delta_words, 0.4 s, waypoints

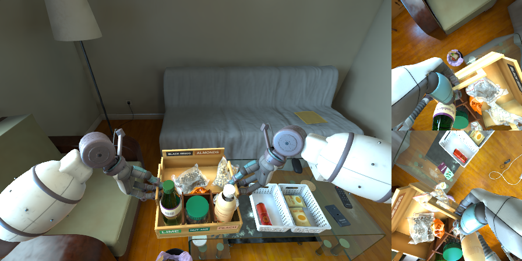R 137 538 412, -88 48 -8, 48 88 2, 4, tips 20 52 151, 29 75 154, 5 78 154. L -130 535 394, 88 47 6, 47 -88 4, 6, tips 22 -49 152, 31 -74 153, 7 -76 153. Base. Head 8 36. Camera 1541, 0 59 81, 100 0 0

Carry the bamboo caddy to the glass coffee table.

R right 6 up 6 away 1 tipaway 0 close 4t508526488i500481493m500487495 L left 3 up 6 tipaway 0 close 5t504475490i499521491m499514493 B513492504
